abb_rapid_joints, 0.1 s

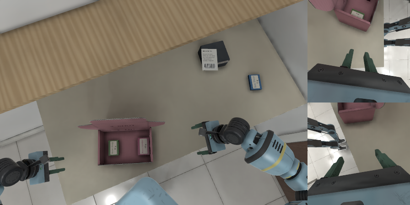R joints 71 75 -58 120 98 -69 -53, 395 -289 145, 1 46 -89, 100 1 1, 95. L joints 122 74 -116 119 107 -56 -55, 400 279 144, 0 -46 -89, -100 0 0, 32. Torso joints 438. Base. Camera 360 -89 1069, 24 -5 -97, -18 -98 1
T_ROB_R: MoveAbsJ [71.2,75.3,-58.1,119.7,98.4,-69.1,-53.2], vmax, fine, tool0;
T_ROB_R: g_MoveTo 95.0;
T_ROB_L: MoveAbsJ [121.7,73.8,-115.5,118.9,107.0,-55.7,-54.7], vmax, fine, tool0;
T_ROB_L: g_MoveTo 31.9;
Set_torso [437.5];
Set_base [0.0,0.0,0.0];

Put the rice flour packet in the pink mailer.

T_ROB_R: MoveAbsJ [71.1,75.5,-58.1,119.6,98.6,-69.0,-53.5], vmax, fine, tool0;
T_ROB_L: MoveAbsJ [121.8,73.7,-115.5,119.1,106.8,-55.7,-54.4], vmax, fine, tool0;
Set_base [3.6,-29.7,0.1];
